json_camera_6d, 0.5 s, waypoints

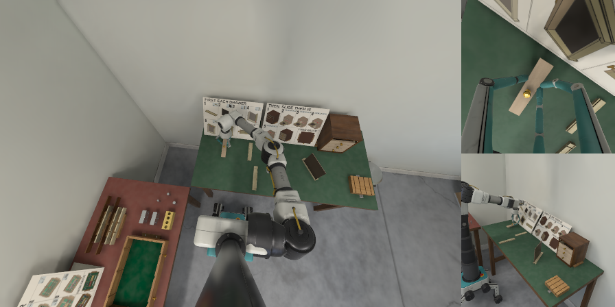R -33 -73 1278, 0 39 92, 100 7 -3, 22, tips 0 -30 199, 4 9 196, -8 9 196. Base. Camera 1180, 0 -40 -92
{"arm": {"position": [-0.033, -0.073, 1.278], "rotation": [0.080, -0.916, 0.392, 0.997, 0.073, -0.032], "gripper": 0.022, "thumb": [0.000, -0.030, 0.199], "index": [0.004, 0.009, 0.196], "middle": [-0.008, 0.009, 0.196]}, "base": [0.000, 0.000, 0.000]}

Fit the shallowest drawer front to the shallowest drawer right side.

{"arm": {"position": [-0.033, -0.080, 1.262], "rotation": [0.080, -0.915, 0.394, 0.997, 0.073, -0.033], "gripper": 0.007, "thumb": [0.000, -0.009, 0.193], "index": [0.007, -0.010, 0.193], "middle": [-0.009, -0.006, 0.194]}, "base": [0.000, 0.000, 0.000]}
